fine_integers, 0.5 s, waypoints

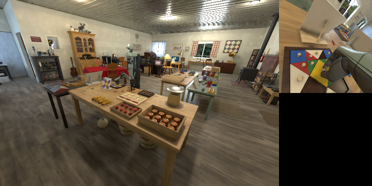R 435 -54 48, 1 0 -100, 69 -73 1, 0, tips 20 44 149, 22 70 150, 8 53 80, -14 50 72. Base. Camera 1933 1595 756, -76 -53 -38, -59 81 3
43457,-5434,4831,29142,11557,77,0,1958,4361,14876,2182,7045,15012,839,5274,8019,-1400,5009,7159,0,0,0

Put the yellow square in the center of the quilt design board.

43472,-5539,4520,29136,11559,94,0,2021,4865,14748,2249,6552,14875,836,5192,8075,-1403,5012,7151,-3,1,-1
